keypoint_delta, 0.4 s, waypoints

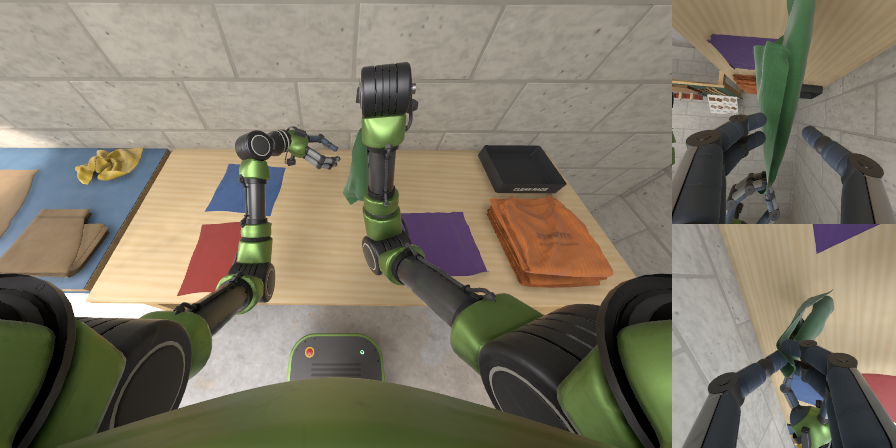R 90 369 526, 1 91 41, -15 40 -90, 0, tips 0 -4 141, 12 5 144, -12 5 144. L -8 473 546, 91 41 4, -4 -1 100, 39, tips 0 29 146, 12 -27 147, -12 -27 147. Base. Head 0 58. Camera 771, 0 85 53, 100 0 0

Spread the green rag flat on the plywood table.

R500500500t500515492i500488494m500487494 L554496480499500506500501497t500500500i500500500m500500500 B500500501
